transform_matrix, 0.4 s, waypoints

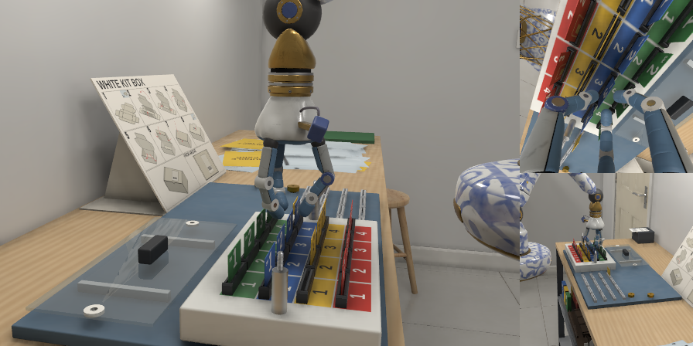R 466 165 109, -1 1 -100, 100 2 -1, 26, tips 0 -22 146, 18 10 146, -18 11 146. Base. Camera 360 818 298, 21 -95 -21, -97 -22 2
matrix: -0.022 1.000 -0.007 0.466 1.000 0.022 0.006 0.165 0.006 -0.007 -1.000 0.109; gripper: 0.026; thumb: 0.000 -0.022 0.146; index: 0.018 0.010 0.146; middle: -0.018 0.011 0.146
base: 0.000 0.000 0.000

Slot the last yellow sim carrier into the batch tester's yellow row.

matrix: -0.021 1.000 -0.008 0.470 1.000 0.021 0.006 0.104 0.007 -0.008 -1.000 0.139; gripper: 0.028; thumb: 0.000 -0.023 0.146; index: 0.019 0.011 0.146; middle: -0.019 0.011 0.146
